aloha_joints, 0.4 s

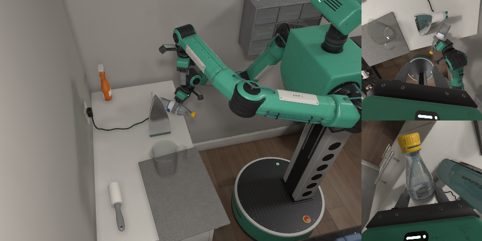R joints 14 21 -6 107 25 -88 54, 610 -300 62, 46 11 -88, 57 73 39, 59. L joints 101 -9 -86 63 -81 97 -132, 588 -176 377, 0 0 -100, -41 -91 0, 59. Torso joints 739. Camera 821 832 1237, -14 -66 -74, -98 22 -1
[1.771, -0.152, -1.496, 1.098, -1.418, 1.701, -2.301, 0.54, 0.238, 0.359, -0.108, 1.860, 0.428, -1.543, 0.945, 0.54, 0.739]

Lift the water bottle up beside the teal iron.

[1.770, -0.151, -1.496, 1.100, -1.418, 1.700, -2.299, 0.54, 0.061, 0.285, 0.007, 1.977, 0.441, -1.271, 0.987, 0.48, 0.739]
